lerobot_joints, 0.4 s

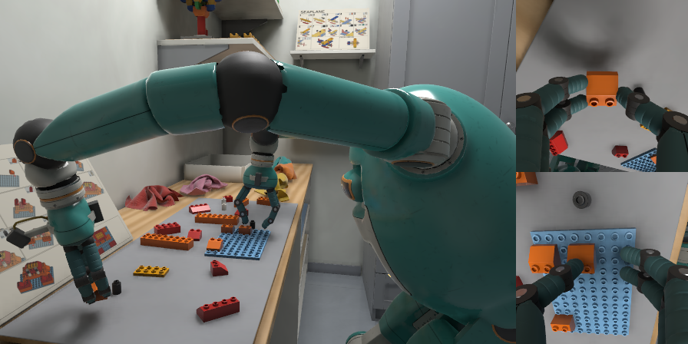R joints 108 51 -73 126 83 -90 -80, 398 -57 55, 9 0 -100, -100 2 -9, 37, tips 0 -28 146, 12 26 147, -12 26 147. L joints 119 71 -108 60 -52 81 -48, 593 370 62, -15 -20 -97, 59 -80 7, 27, tips 0 22 145, 12 -22 147, -12 -21 147. Torso joints 364. Base. Camera 259 883 338, 14 -98 -16, -99 -14 1
{"right_j1.pos": 107.6, "right_j2.pos": 51.0, "right_j3.pos": -73.1, "right_j4.pos": 125.6, "right_j5.pos": 82.8, "right_j6.pos": -89.6, "right_j7.pos": -80.4, "right_grip.pos": 29, "right_thumb_x.pos": 0.0, "right_thumb_y.pos": -27.8, "right_thumb_z.pos": 146.1, "right_index_x.pos": 11.5, "right_index_y.pos": 26.4, "right_index_z.pos": 146.8, "right_middle_x.pos": -11.5, "right_middle_y.pos": 26.1, "right_middle_z.pos": 146.8, "left_j1.pos": 119.4, "left_j2.pos": 70.8, "left_j3.pos": -107.8, "left_j4.pos": 60.3, "left_j5.pos": -52.5, "left_j6.pos": 80.7, "left_j7.pos": -47.5, "left_grip.pos": 21, "left_thumb_x.pos": 0.0, "left_thumb_y.pos": 22.2, "left_thumb_z.pos": 145.2, "left_index_x.pos": 11.5, "left_index_y.pos": -21.8, "left_index_z.pos": 146.7, "left_middle_x.pos": -11.5, "left_middle_y.pos": -21.3, "left_middle_z.pos": 146.9, "t1.pos": 364.0, "forward.pos": 0.0, "left.pos": 0.0, "turn_left.pos": 0.0}

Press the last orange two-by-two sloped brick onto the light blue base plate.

{"right_j1.pos": 108.1, "right_j2.pos": 54.1, "right_j3.pos": -71.2, "right_j4.pos": 120.9, "right_j5.pos": 86.7, "right_j6.pos": -90.9, "right_j7.pos": -69.7, "right_grip.pos": 39, "right_thumb_x.pos": 0.0, "right_thumb_y.pos": -34.0, "right_thumb_z.pos": 145.4, "right_index_x.pos": 11.5, "right_index_y.pos": 32.6, "right_index_z.pos": 146.8, "right_middle_x.pos": -11.5, "right_middle_y.pos": 33.1, "right_middle_z.pos": 146.8, "left_j1.pos": 124.6, "left_j2.pos": 76.2, "left_j3.pos": -108.8, "left_j4.pos": 78.8, "left_j5.pos": -54.6, "left_j6.pos": 73.8, "left_j7.pos": -26.0, "left_grip.pos": 10, "left_thumb_x.pos": 0.0, "left_thumb_y.pos": 9.7, "left_thumb_z.pos": 140.9, "left_index_x.pos": 11.5, "left_index_y.pos": -12.8, "left_index_z.pos": 144.0, "left_middle_x.pos": -11.5, "left_middle_y.pos": -10.8, "left_middle_z.pos": 143.9, "t1.pos": 364.2, "forward.pos": 0.0, "left.pos": -0.1, "turn_left.pos": 0.0}
